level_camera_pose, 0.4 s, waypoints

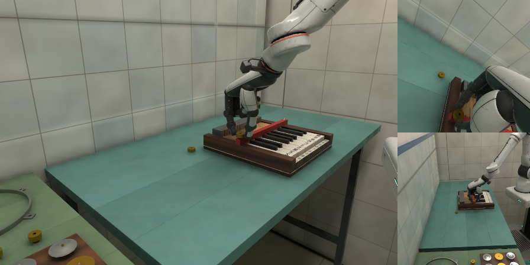R 119 257 792, 0 100 3, -52 -3 85, 14, tips 14 39 177, 30 85 179, 9 64 98, -14 60 88, -31 57 80. Base. Camera 350, 0 31 95, 100 1 0
R530564448500600503448497585014t500500500i500500500m500500500r500500500l500500500 B500500500

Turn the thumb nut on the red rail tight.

R530564448500600503448497585000t498518498i504481497m500500499
